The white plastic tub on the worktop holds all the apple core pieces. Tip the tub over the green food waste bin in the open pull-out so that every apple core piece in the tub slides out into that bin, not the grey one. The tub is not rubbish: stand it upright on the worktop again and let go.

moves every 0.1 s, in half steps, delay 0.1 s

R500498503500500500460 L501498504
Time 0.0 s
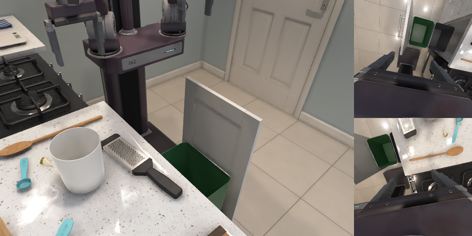C539 R432587420500600500422500438110e428527483 L516573472500600500422500438110e507537526

R502498496497498497460
R504498486493496495460
R507500468488494489467
R513502450483490483500
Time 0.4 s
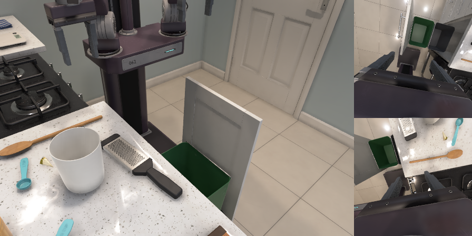C539 R433587416504600496424501436056e427527482 L516573472500600500422500438110e507537526

R515504440478488480500
R514504436476488478500
R514504436476486478500
R516502435475486476500
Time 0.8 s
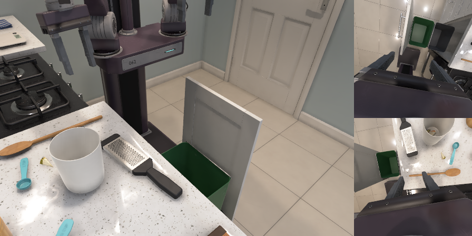C539 R436589403521596483430502428056e425530478 L516573472500600500422500438110e507537526

R516504435475488476500
R516504438474488478500
R516504438474488478500
R516506438475488476500
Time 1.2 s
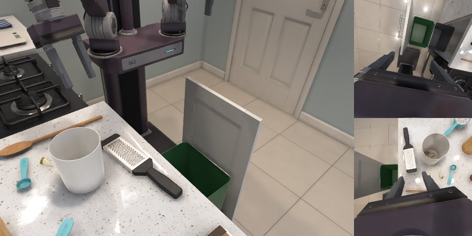C539 R439590389538587470438500422056e421533473 L516573472500600500422500438110e507537526

R516506438475486476500
R514506436476486478500
R514506439476488478500
R515508443476490478500
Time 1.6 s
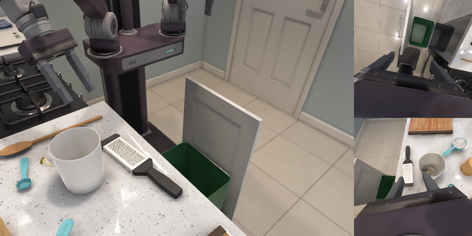C539 R443592375554575462445497416056e417540464 L516573472500600500422500438110e507537526

R511506454479492481500
R507502471484494487500
R504500486491496492500
R502498496
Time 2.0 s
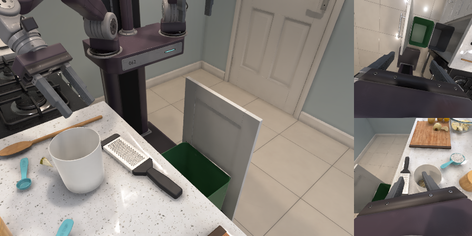C539 R444594368563564457449493414056e415545459 L516573472500600500422500438110e507537526

hold
hold
L500500503
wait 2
R502496506
R502494506
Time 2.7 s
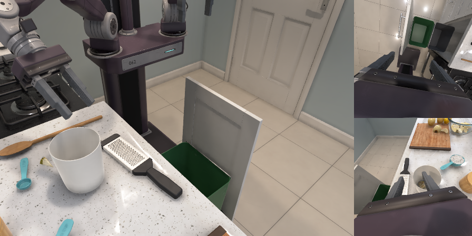C539 R444594368564564457449493414056e415545459 L516573472500600500422500438110e507537526

hold
hold
hold
R507514496
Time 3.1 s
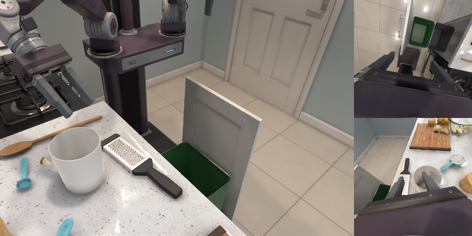C539 R444593368564564457449493414056e415545460 L516573472500600500422500438110e507537526

R515532490
R524548485
R527556483
R526556484
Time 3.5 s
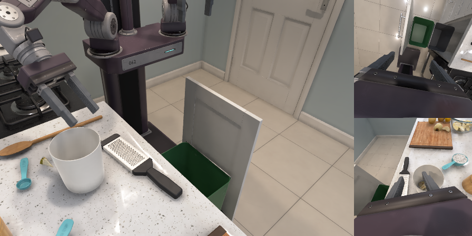C539 R448601365564564457449493414056e416549456 L516573472500600500422500438110e507537526

R521550488
R515536493
R510522497
R506508501
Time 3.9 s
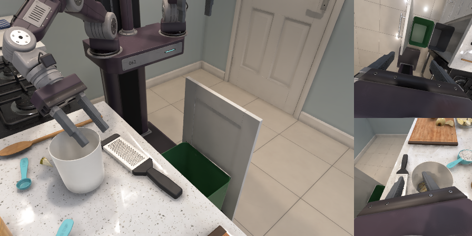C539 R452611362564564457449493414056e418553453 L516573472500600500422500438110e507537526

hold
hold
R500498503500500500460
R500498503500500500460
R500498503500500500460
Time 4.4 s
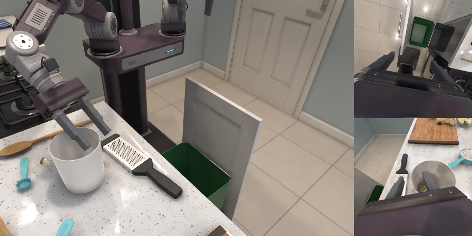C539 R453612362564564457449493414056e418553453 L516573472500600500422500438110e507537526

R500496503498500501460
R501496504498500501484
R501496504500500500500
hold
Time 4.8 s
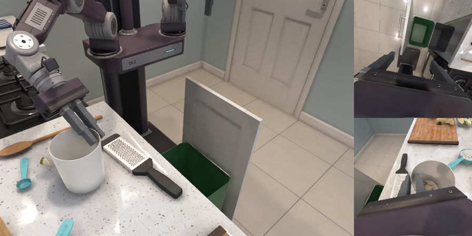C539 R453612362564564457449493414010e418552453 L516573472500600500422500438110e507537526

hold
R501496502
R501486502
R500472503
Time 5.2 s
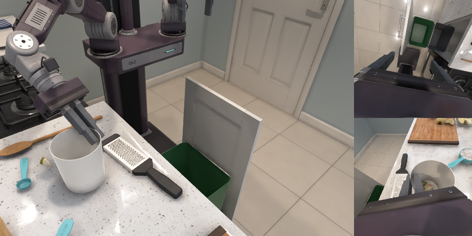C539 R453612362564564457449493414010e418553453 L516573472500600500422500438110e507537526

R499458506
R501450504
R500464503
hold
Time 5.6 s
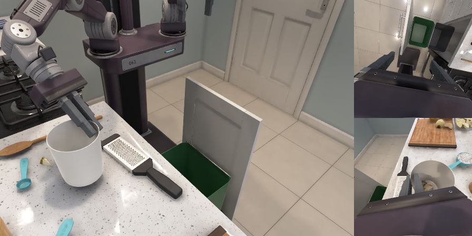C539 R453604362564564457449493414010e418551454 L516573472500600500422500438110e507537526

hold
hold
hold
R506482508
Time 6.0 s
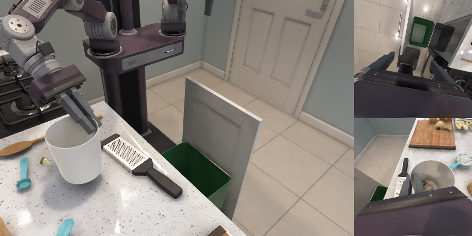C539 R452603362564564457449493414010e418551454 L516573472500600500422500438110e507537526

R517468517
R540464539
R563468560500498500500
R578476575500496500500
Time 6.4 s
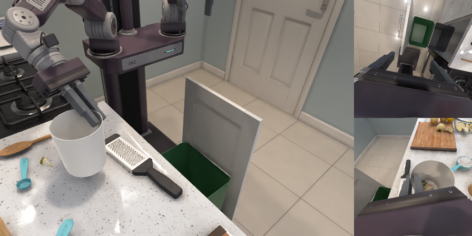C539 R458598367564564457449493414010e422542461 L516573472500600501422500438110e507537526

R584488581501494502500
R585496583503492500500
R586498582502492499500
R586500582502492499500
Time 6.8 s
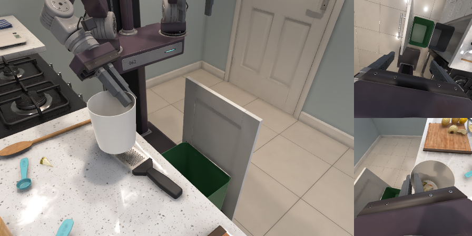C539 R476596383565564459452493413010e429532473 L516573472500600501422500438110e507537526

R586502582503492500500
R585512583503492500500
R584522581503492497500
R580538577507498496500
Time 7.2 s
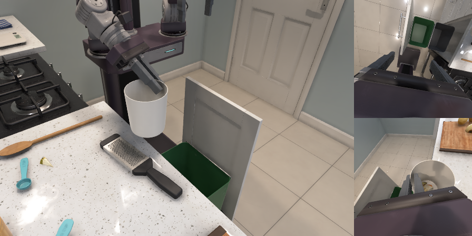C539 R494598400567564463456495410010e434528482 L516573472500600501422500438110e507537526

R575552571513504494500
R565566563519510492500
R556576555522514489500
R545588548527518488500
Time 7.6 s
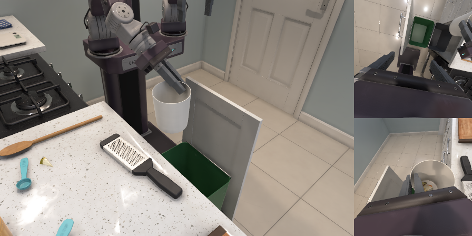C539 R509611414569565467452507413010e441529482 L516573472500600500422500438110e507537526

R536594540527520488500
R528600531528520490500
R522604523528522490500
R517606517527524488500
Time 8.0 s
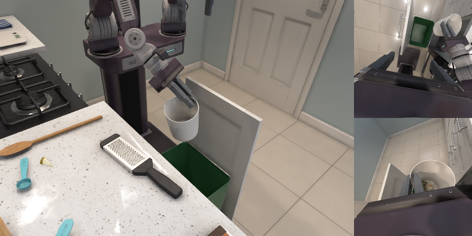C539 R516631421569566470442527424010e450537473 L516573472500600500422500438110e507537526

R510604512527524488500
R508604509527524488500
R508604509528526490500
R508602509526526491500
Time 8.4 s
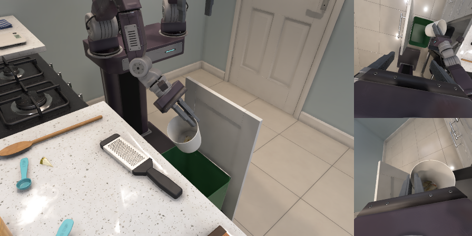C539 R519654424570566472433546442010e459552463 L516573472500600500422500438110e507537526

R506594508524524491500
R505572506516518492500
R503546503510512494500
R501520502506506498500
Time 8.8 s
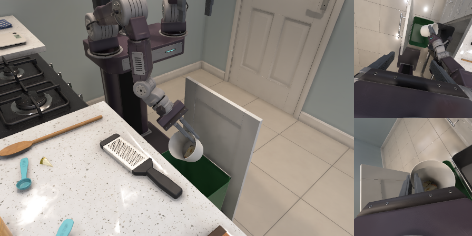C539 R521672425569566472429558460010e464565457 L516573472500600500422500438110e507537526

hold
hold
R500498500
hold
R500498500503502497500
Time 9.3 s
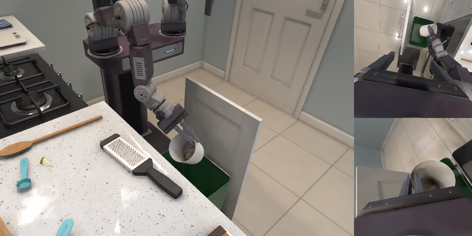C539 R521673425569566472428559462010e465566457 L516573472500600500422500438110e507537526

R502496499506506495500
R505498496513516487500
R508498494520524481500
R509498492526530475500
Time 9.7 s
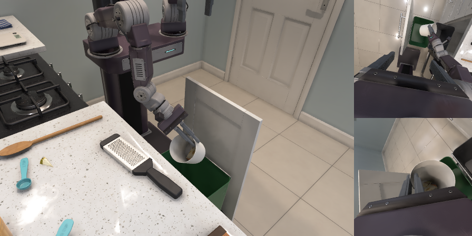C539 R521673424571564471430566472010e465568456 L516573472500600500422500438110e507537526

R509498489529532473500
R507500489531534472500
R505502488530532470500
R504504489531530469500
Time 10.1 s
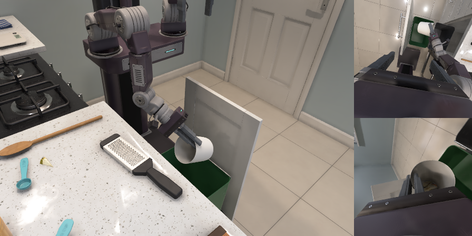C539 R523674422576556467442581504010e465574454 L516573472500600500422500438110e507537526

R501504489531530469500
R499506490531530469500
R498508491533528467500
R496510493534526466500
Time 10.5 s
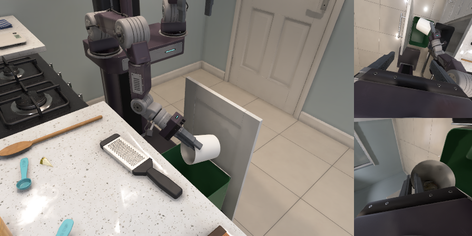C539 R524675419580547462466587535010e465582452 L516573472500600500422500438110e507537526

R496512493534524466500
R496514493533522465500
R496516495533522465500
R496516498533522465500
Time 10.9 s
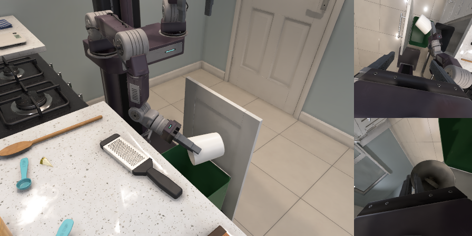C539 R523678417583536458496580560010e463592450 L516573472500600500422500438110e507537526

R496518498533520465500
R496522498535518463500
R497524500533516462500
R498524501532516463500
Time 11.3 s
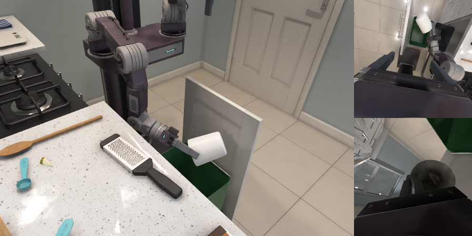C539 R522683416585525454524559577010e463605451 L516573472500600500422500438110e507537526

R500522503528514468500
R498516504524510475500
R500510503514506483500
R500504503508502491500
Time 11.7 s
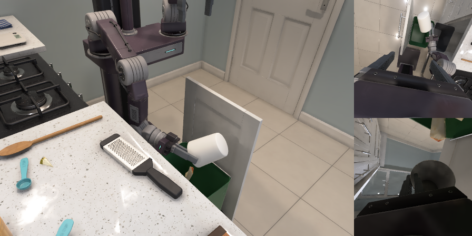C539 R522688416585516450542537583010e462614453 L516573472500600500422500438110e507537526

hold
R498498501
hold
hold
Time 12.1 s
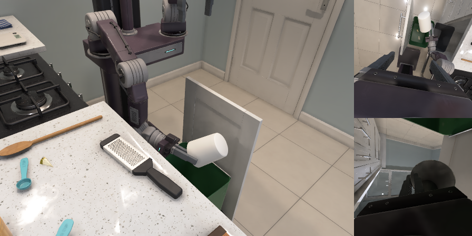C539 R522688416586515450543534584010e462615453 L516573472500600500422500438110e507537526

hold
R501498502494500505500
R501498502486498514500
R500494503475492529500
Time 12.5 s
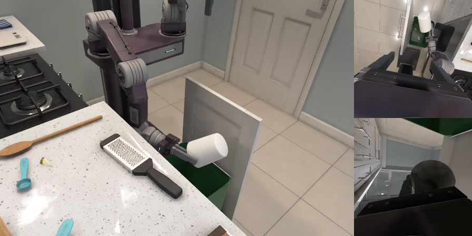C539 R522688416585516450542538583010e463614453 L516573472500600500422500438110e507537526

R498488504466486541500
R500478503462480545500
R501468504459476545500
R499458506459474545500
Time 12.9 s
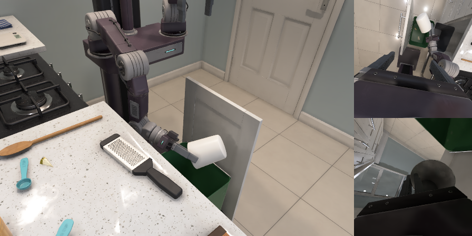C539 R522686417584528454517566573010e463601450 L516573472500600500422500438110e507537526

R499450506458470543500
R501440504459468542500
R502432506459466542500
R501424507460466539500
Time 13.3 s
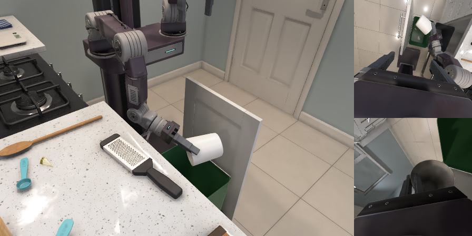C539 R522675417582542461479585549010e462580451 L516573472500600500422500438110e507537526

R499418506460464536500
R501410504463464534500
R501406504463464534500
R501402504462466532500
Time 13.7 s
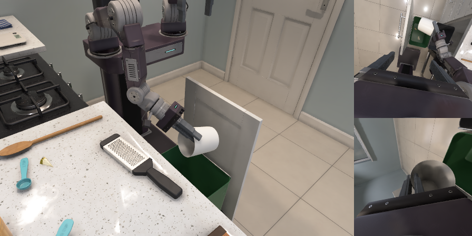C539 R522658418578554468448584514010e458557458 L516573472500600500422500438110e507537526

R501400504462466532500
R498398501462464529500
R495396497461464528500
R487396490461466525500
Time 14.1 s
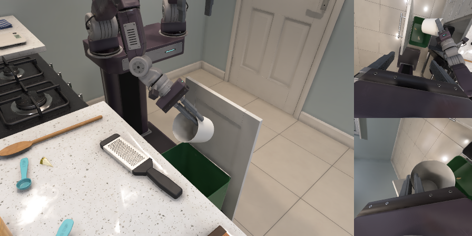C539 R521637419573562471431569476010e452540471 L516573472500600500422500438110e507537526

R481396487460466523500
R474396478458466522500
R466400471458468522500
R455408462459468519500
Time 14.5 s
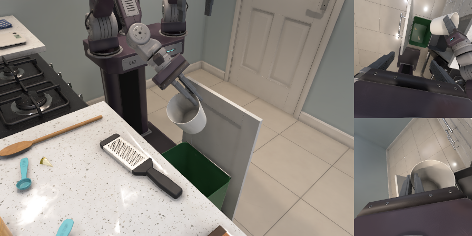C539 R517616415569566469432544441010e444531481 L516573472500600500422500438110e507537526

R445416452460468518500
R430428441462472516500
R419442434464476517500
R410458427469482516500
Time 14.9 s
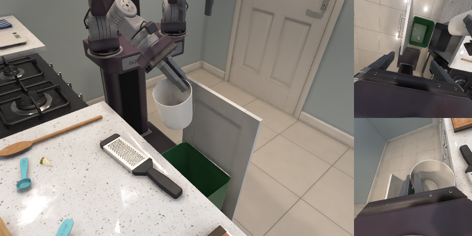C539 R504600404568565465444515419010e436528482 L516573472500600500422500438110e507537526

R406474422473488512500
R402486420481492508500
R401494419487498506500
R399498420
